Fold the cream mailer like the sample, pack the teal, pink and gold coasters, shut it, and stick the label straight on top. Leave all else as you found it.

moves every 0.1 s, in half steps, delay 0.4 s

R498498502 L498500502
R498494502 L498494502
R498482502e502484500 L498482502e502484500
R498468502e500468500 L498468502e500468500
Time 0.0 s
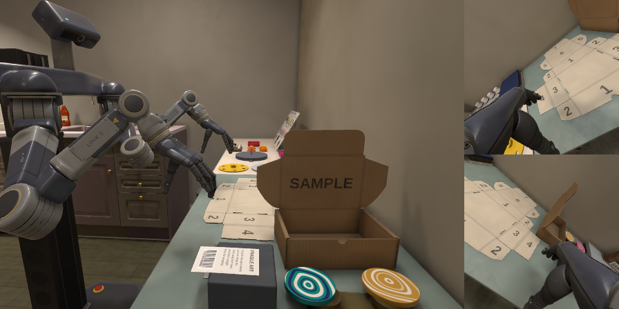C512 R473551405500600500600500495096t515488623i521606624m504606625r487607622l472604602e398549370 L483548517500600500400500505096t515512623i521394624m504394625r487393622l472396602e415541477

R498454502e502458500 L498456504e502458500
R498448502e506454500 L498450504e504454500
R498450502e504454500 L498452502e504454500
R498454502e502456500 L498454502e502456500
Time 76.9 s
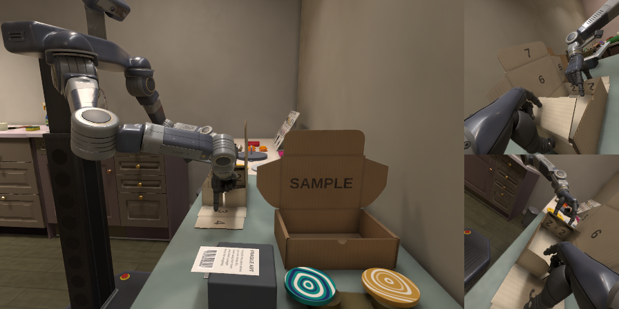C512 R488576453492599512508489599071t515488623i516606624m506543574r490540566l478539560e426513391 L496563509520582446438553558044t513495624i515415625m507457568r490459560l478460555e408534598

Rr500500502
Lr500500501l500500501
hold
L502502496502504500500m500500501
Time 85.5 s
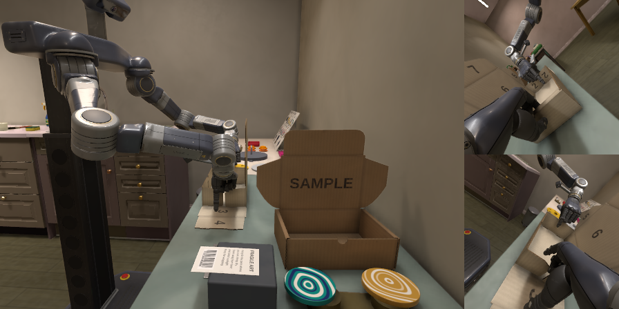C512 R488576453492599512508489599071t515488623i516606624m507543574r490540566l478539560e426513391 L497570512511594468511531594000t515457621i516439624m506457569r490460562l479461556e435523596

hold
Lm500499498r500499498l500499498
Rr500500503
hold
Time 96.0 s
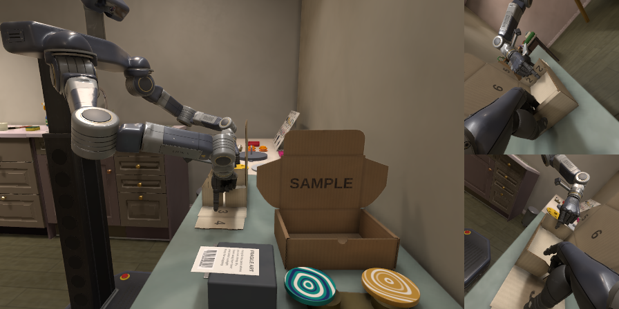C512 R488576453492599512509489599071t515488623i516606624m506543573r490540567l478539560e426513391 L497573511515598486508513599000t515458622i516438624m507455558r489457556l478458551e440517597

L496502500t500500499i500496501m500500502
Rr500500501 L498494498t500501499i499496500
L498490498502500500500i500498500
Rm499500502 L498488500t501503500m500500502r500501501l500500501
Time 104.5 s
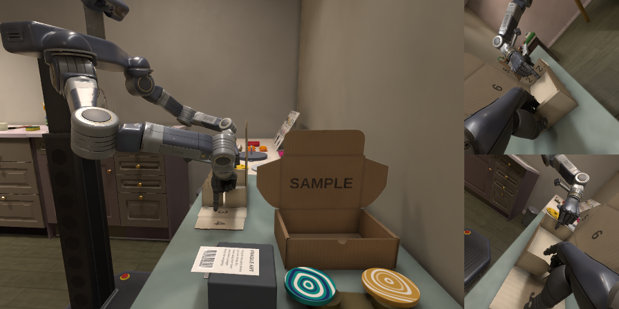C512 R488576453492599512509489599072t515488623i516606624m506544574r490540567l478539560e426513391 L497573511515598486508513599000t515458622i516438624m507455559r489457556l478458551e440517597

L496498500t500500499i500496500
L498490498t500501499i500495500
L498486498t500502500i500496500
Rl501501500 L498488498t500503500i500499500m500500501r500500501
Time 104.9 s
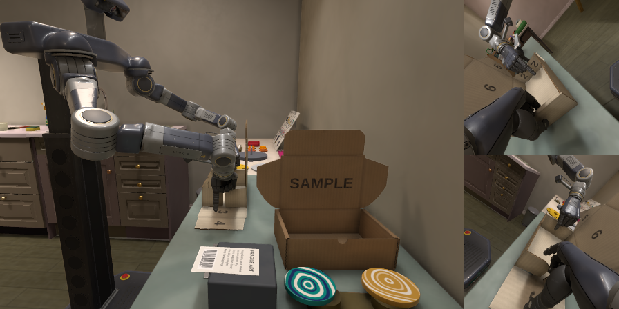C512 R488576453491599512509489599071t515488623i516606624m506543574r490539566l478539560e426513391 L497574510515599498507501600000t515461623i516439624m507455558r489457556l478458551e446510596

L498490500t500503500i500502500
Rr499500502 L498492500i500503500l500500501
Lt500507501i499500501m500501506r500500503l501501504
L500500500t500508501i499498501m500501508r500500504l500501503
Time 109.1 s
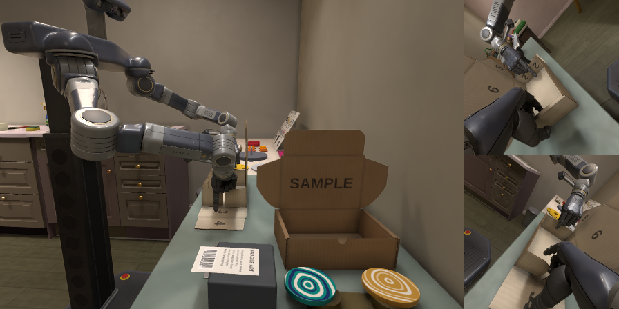C512 R488576453492599512508489599071t515488623i516606624m506543574r491539566l479538560e426513390 L496570510514599499507500600013t515473624i515433626m506457574r490460566l478461560e447508597

Lt500496500i501506500
R498508500 L502500504t500496500i501506500
R500508506m500501501r499501501 L503500508t500496500i500501499
R505508514e517496509 L507502517t500496500i500501499
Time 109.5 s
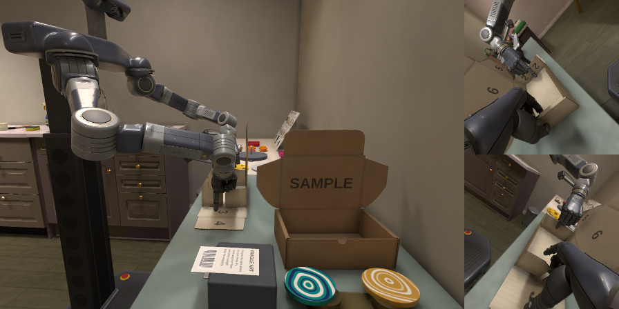C512 R488576453491599512508489599071t515488623i516606624m506543575r491540566l479538560e426513390 L496570510514599499507500600005t515468624i515440626m506457574r490460566l478461560e448508597

R510508527r499500501e525496516 L512502529t500495500e493496510
R513506537e528498522 L515500539t500495500e491494511
R517506543e530502528 L519500548
R517506543e532502528 L519500548t500497499i501508498
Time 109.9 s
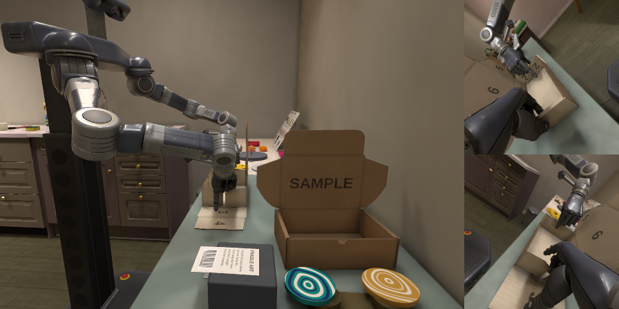C512 R489576454491599512508489599071t515488623i516606624m506543575r490540566l479538560e426513391 L496570510514599499507500600000t515464624i516441627m506457574r490460566l478461560e447508597

R515506541e530502528 L517500543t501494497i502513496m500500498r500499498l501499498
R511506535r501500501e526502526 L515500535t501490496i503517494m501500497r500500497
R508506525m499500500e518502521 L510500525l501500497
R505506514e513502515 L505500516i502514495m500500497r500500497l500500498
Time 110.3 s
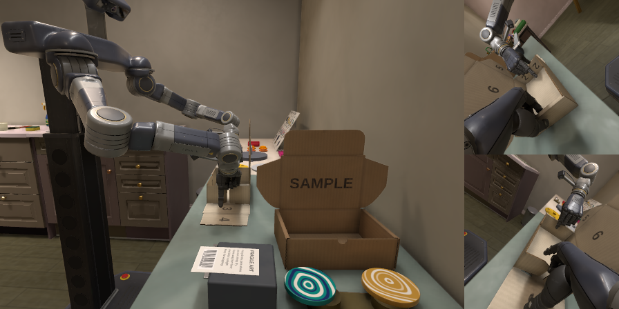C512 R493576463491599512508489599072t515488623i516606624m506544575r489540566l479538560e432512396 L500570520514599499507500600000t515460625i516439627m506457574r490460566l478461560e444508600

Re507502509 L501500508m500500497r500500497l500500498
Lm500500497r500500497l500500498
hold
Lm500500497r500500497l501499498
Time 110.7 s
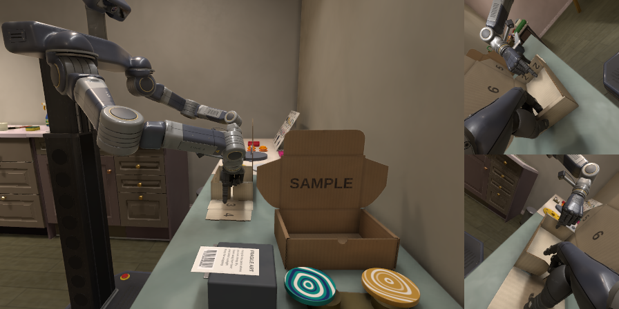C512 R495576468491599511508489599072t515488623i516606624m506544575r490540566l479538560e436512399 L503570525514599499507500600000t516461624i516441626m507457571r490460563l479461557e443508601

hold
Rm501499500r499500501 Lm500500497l500499498
Lm500500497r500499498l500500498
hold
Lm500499498l500499498
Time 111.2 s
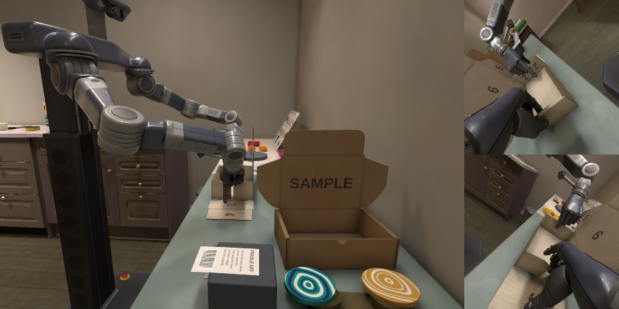C512 R495576469491599512508489599072t515488623i516606624m505544574r490540566l479538560e436512399 L503570526514599499507500600000t515460624i516441626m507456567r490460559l479460554e443508601

Lr499499499
hold
Rm500501501
Rr501500501 Lr500498500
hold
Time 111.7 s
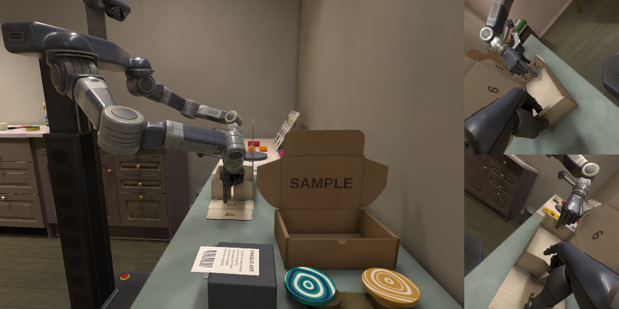C512 R495576469491599512508489599071t515488623i516606624m506543574r490540566l479538560e436512399 L503570526514599499507500600000t515460624i516441626m507455563r490459557l478459551e443508601

hold
Rm500500501
R498506500
hold
hold
Rr499500501
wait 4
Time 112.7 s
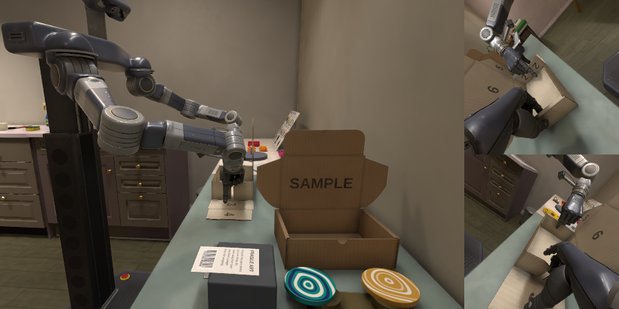C512 R495576469491599512508489599072t515488623i516606624m506544574r490540566l479538560e436512399 L503570526514599499507500600000t515460624i516441626m507455563r490457556l478458551e443508601

Rm499500501
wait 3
Rr501500501
Lt501493497i502510497
R498504502 L500498498t500498499i500503499
R498494504m501499501 L500498496t500501500i500499500
R495460508 Lt500502500i500498500
R495430514500502500500m501500500e507466484 L498492498498500500500t500503500i500496500
R492428523496510498500r499500499 L498468504488502501500t500505500i499496500m500500501
R493444536492520495500m500501499 L497448512480502503500t500514500i499489499m500499504r500500503l500501501
R496462550491528491500 L499452516477494506500t500521500i500483499m500501504r500502506l500502505
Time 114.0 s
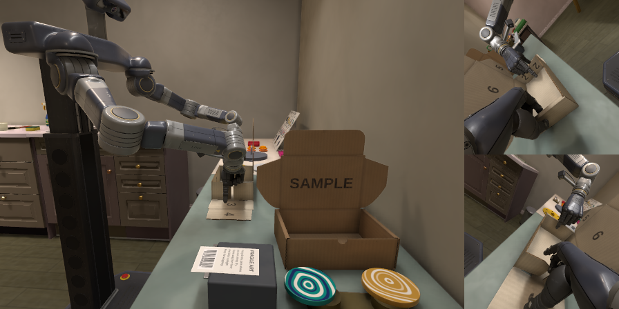C512 R495575469491599511508490599071t515488623i516606624m506543575r491540567l479538560e436511399 L503570525514599499507500600000t515462624i516440626m507455563r490457556l478458551e443508601

R500480558489532489500 L503464516479486510500t500518500i500486499m500501507r500501504l500501504
R501494564489532489500e533456516 L505478518481478515500m500500506r500502506l501501506e483506509
R501508564491530491500e540458529 L505488518483474517500m500500506r500502504
R502528560494520494500e535482537 L505494518485474519500l501501504
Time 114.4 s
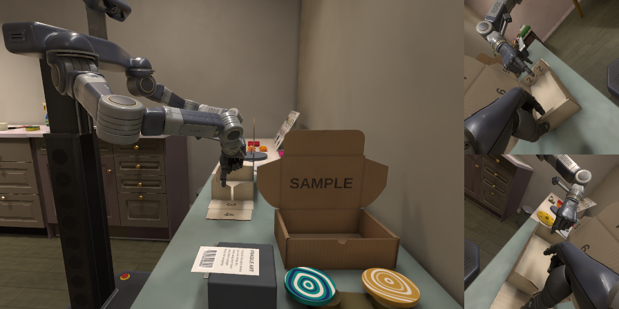C512 R495562474493599509516492598071t515488623i516606624m507543575r490540566l479538560e437505395 L503564526513599491508508599008t515468624i515434626m507455564r490457557l478459551e441509603

R502548548498510496500 L505494518487474519500t500501500r500500502l500500502
R504570530 L505496518487474517500
R503578514500502500500 L505496518485474517500
R500550504 L503496518485474517500
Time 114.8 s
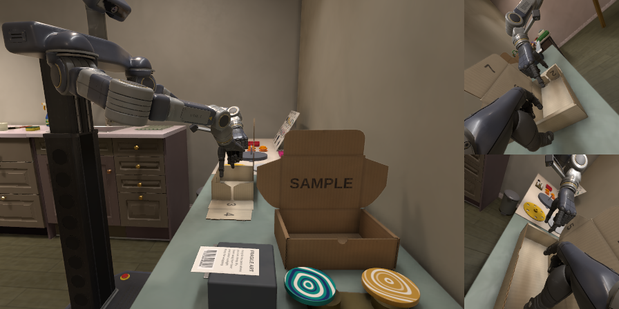C512 R495561487502600501538499593072t515488623i516606624m506544574r490540566l479538560e444496399 L504559530506597478491522597032t515485624i515420625m507456572r490460564l479461557e436511605

L503496518487472517500
L503496518487472519500
L503496518487474519500
R498500498 L505496518485474517500e482506505
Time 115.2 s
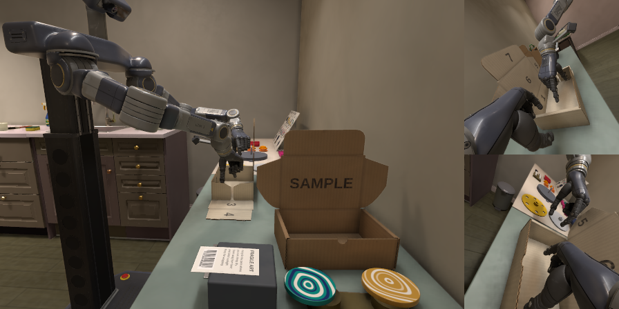C512 R497575495503600499542499591072t515488623i516606624m506544574r490540566l479538560e447502406 L505558534498595467469530590033t515486624i515420625m507456574r490460566l479461559e431514606

L505496518485474517500
L503496518487474517500
L503496518487474517500
L503496518487474517500
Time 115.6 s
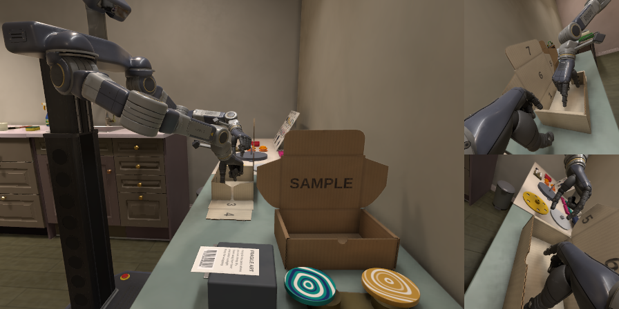C512 R497577495503600500542499591072t515488623i516606624m506544574r490540566l479538560e447503407 L506557538493589455445534576033t515486624i515420625m507456574r490460566l479461559e425517608

L503496518485474517500
L501496518485474517500e477504506
L505496516487472517500
L513498515487474517500
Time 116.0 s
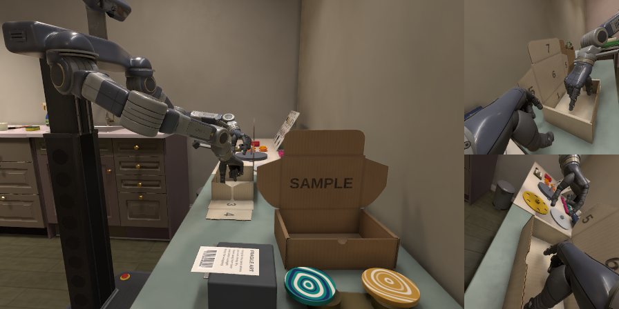C512 R497577495503600500542499591072t515488623i516606624m506544574r490540566l479538560e447503407 L507556541491583445429533562033t515486624i515420625m507456574r490460566l479461559e421518608

L525498510487476517500
L546498501
L558496496498496502500
L538498495
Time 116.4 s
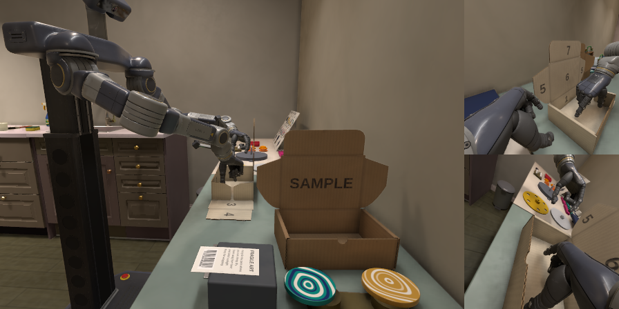C512 R497577495503600500542499591072t515488623i516606624m506544574r490540566l479538560e447504407 L509555546494575434413528540033t515486624i515420625m507456574r490460566l479461559e416520609

hold
hold
hold
hold
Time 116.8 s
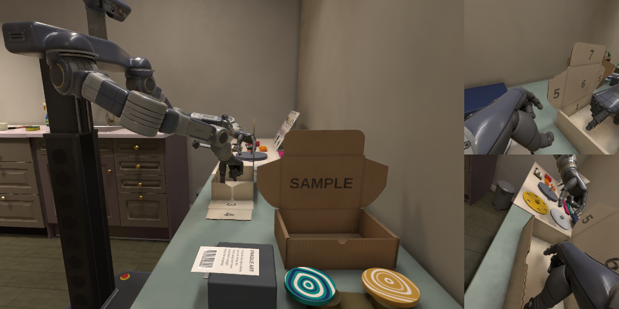C512 R497577495503600500542499591072t515488623i516606624m506544574r490540566l479538560e447503407 L518555546495571429408524531033t515486624i515420625m507456574r490460566l479461559e422519607

hold
hold
R498498498
R498498498
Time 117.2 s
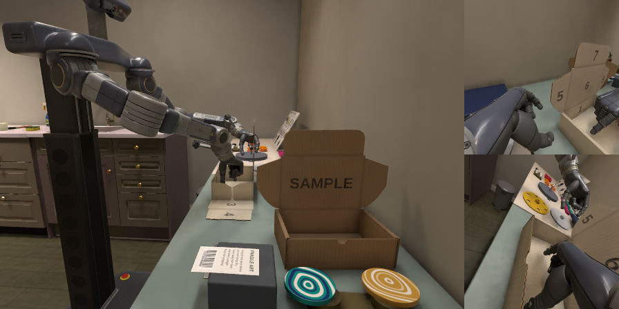C512 R496577495503600500542499591072t515488623i516606624m506544574r490540566l479538560e447503407 L520555546495571429408524531033t515486624i515420625m507456574r490460566l479461559e423519607

Re502496502
hold
hold
hold
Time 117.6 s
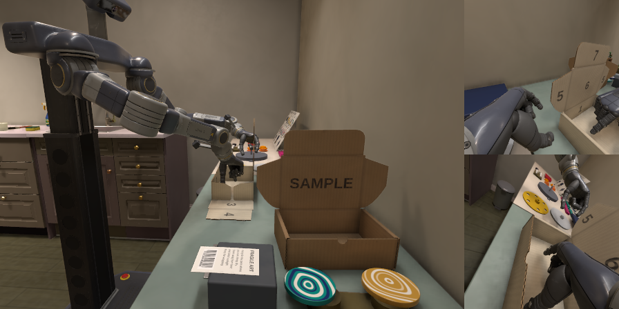C512 R497577495503600500542499591072t515488623i516606624m506544574r490540566l479538560e447503407 L520555546495571429408524531033t515486624i515420625m507456574r490460566l479461559e423519607

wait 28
Rt500498500i500502499m500500502
Rt500491496i501510495m499504513r500499506l500500502
Rt499484492i503518490m497532537r498515535l500501518
Rt501480487i505518488m497564537r495555548l496527543
Rt500484487i504515488m499578519r496586531l490568535
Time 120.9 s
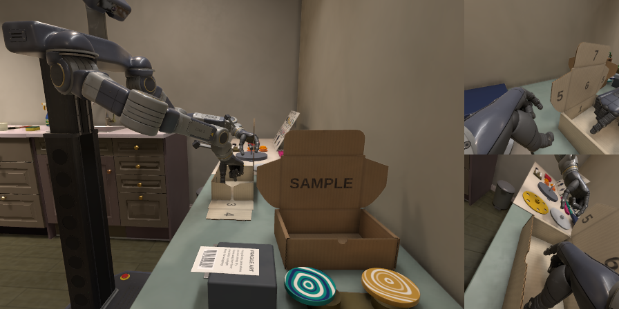C512 R497577495503600500542499591072t515488623i516606624m506544574r490540566l479538560e447503407 L520555546495571429408524531033t515486624i515420625m507456574r490460566l479461559e423519607

Rt499491492m500554499r499571507l490581507
Rt500496496m501525494r502537492l493558485
Rt500499498m500510495r502515492l500523484
Rl501509491 L498498498
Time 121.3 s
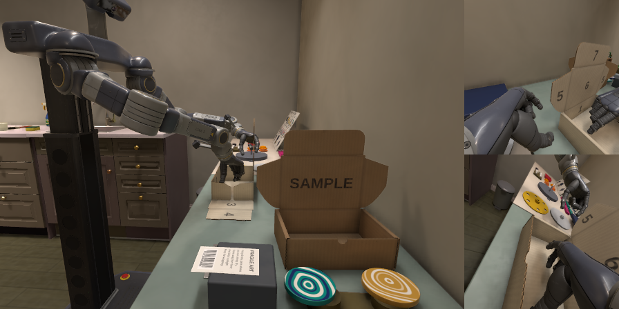C512 R497577495503600500542499591096t515471614i519624613m503587616r487569612l477548594e447503407 L520555546495571429408524531033t515486624i515420625m507456574r490460566l479461559e423519607

R498514498 L502498478e514494499
R498532498500502500500 L508498450
R498538498 L504498442
R498530498 L495500454
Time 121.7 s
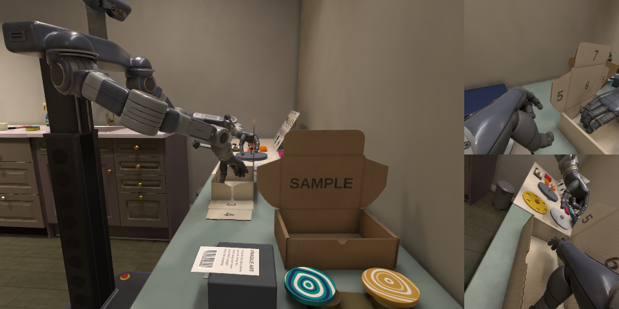C512 R497577495503600500542499591096t515464607i521630607m504628609r487628607l469621589e447503407 L520555546495571429408524531033t515486624i515420625m507456574r490460566l479461559e423519607

R498522498 L482498477
R498516500 L470498498500500500500
R498516500e500506506 L460498505e471500514
R496520500e502508506 L454498501e467498516
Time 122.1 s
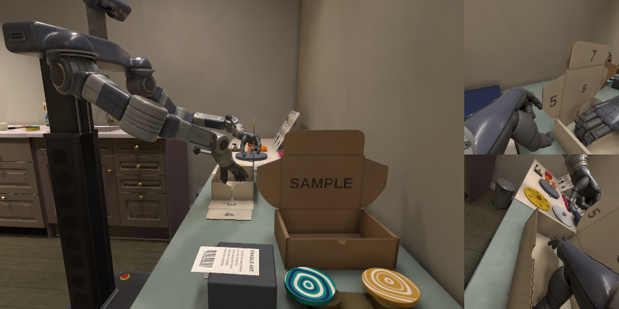C512 R497584494503600499543499590096t515464607i521630607m504630608r487630605l470624585e446507409 L521555536495571429408524531033t515486624i515420625m507456574r490460566l479461559e426519605

R496522498e500510506 L455500489
Rt501501501m500499502 L458500477
L464498467i501504501
Rt501501502i501499500m500498503 L471498460i502505501
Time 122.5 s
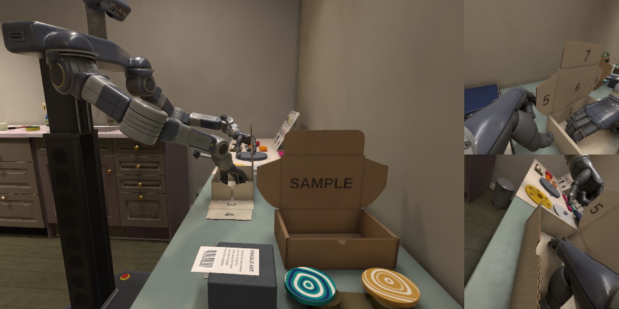C512 R497586495504600500543498590096t514463605i521630607m504631607r488630605l470624585e446508409 L513555536495571429408524531034t515486624i515418625m507456574r490460566l479461559e420519608

Rm500498504 L479500454
Rt501502503 L487500453i502504500
R496520496t501502503m500497504 L495500460i502504500e520492497
L500500468
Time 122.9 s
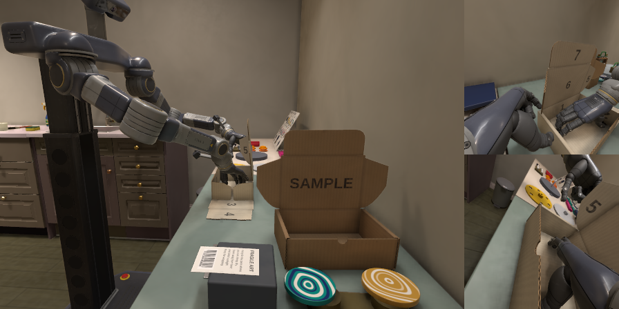C512 R497586495504600500543498590096t515463605i521630607m504632606r488630605l470624585e446508409 L506555532496571430408524530034t515486624i514418625m507456574r490460566l479461559e416520609

Rm499495504 L504500478
Rt500503503m499494504 Li501498500
L501498512
Ri499500501m499493505 L497498534i500497500
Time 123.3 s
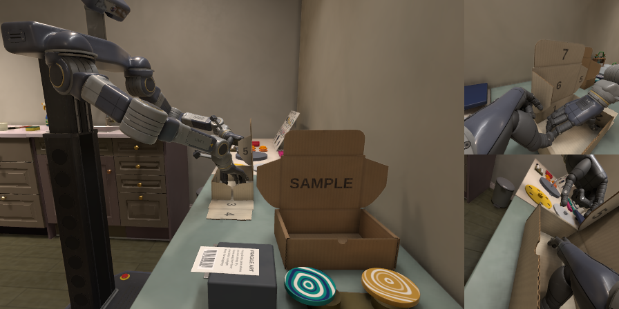C512 R497586495504600500543498590096t515463605i522630607m505633607r488630605l470624585e446508410 L504555523495571429408524531032t515486624i515424625m507456574r490460566l479461559e418518609

Rt500503504 L505500546i500497500
Rm498492505 L515500547i500496500
Rt500504504 L516500549i500497500e496500502
Rm499491505 L514500551i499498500e496496504
